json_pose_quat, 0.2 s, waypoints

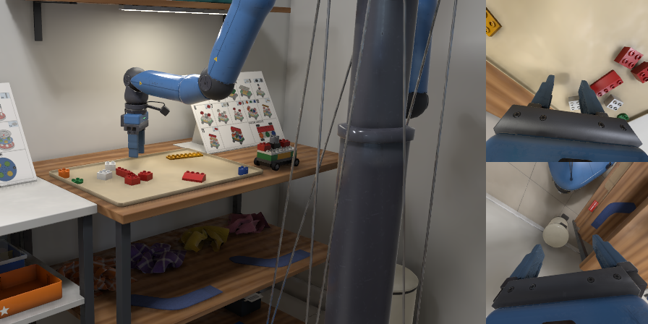R 325 -303 115, 0 0 -100, 34 94 0, 94. L 481 462 59, 0 -1 -100, -88 48 0, 48. Base. Camera -1282 786 487, 90 -35 -25, -35 -94 4
{"right": {"position": [0.325, -0.303, 0.115], "rotation": [0.001, -0.171, -0.985, -0.001], "gripper": 0.094}, "left": {"position": [0.481, 0.462, 0.059], "rotation": [0.001, 0.510, -0.860, 0.002], "gripper": 0.048}, "base": [0.000, 0.000, 0.000]}

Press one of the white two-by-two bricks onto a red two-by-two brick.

{"right": {"position": [0.325, -0.304, 0.115]}, "left": {"position": [0.483, 0.511, 0.053], "rotation": [0.002, 0.600, -0.800, -0.002]}}
